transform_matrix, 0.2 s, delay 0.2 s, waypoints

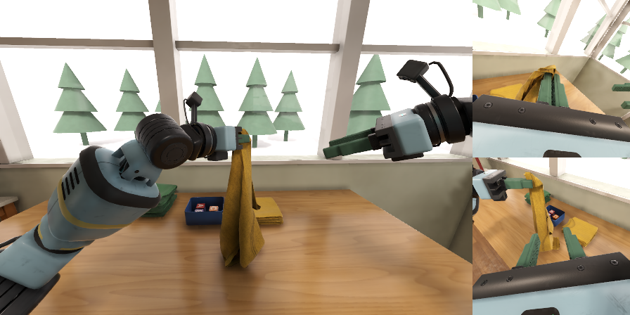R 544 -223 406, 67 62 -42, 72 -68 15, 43. L 646 -45 412, 72 -69 -9, -68 -72 15, 3. Base. Head -3 15. Camera 234 -5 471, 96 -5 -26, -5 -100 0
right matrix: 0.187 0.722 0.666 0.544 0.401 -0.675 0.619 -0.223 0.897 0.152 -0.416 0.406; gripper: 0.043
left matrix: 0.167 -0.679 0.715 0.646 0.046 -0.719 -0.693 -0.045 0.985 0.148 -0.089 0.412; gripper: 0.003
base: 0.000 0.000 0.000
head: -0.051 0.261

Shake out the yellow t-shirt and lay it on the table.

right matrix: 0.152 0.775 0.614 0.544 0.398 -0.617 0.679 -0.227 0.905 0.141 -0.402 0.363; gripper: 0.042
left matrix: 0.230 -0.705 0.671 0.647 -0.096 -0.702 -0.705 -0.038 0.968 0.098 -0.229 0.433; gripper: 0.000
base: 0.001 0.000 0.000
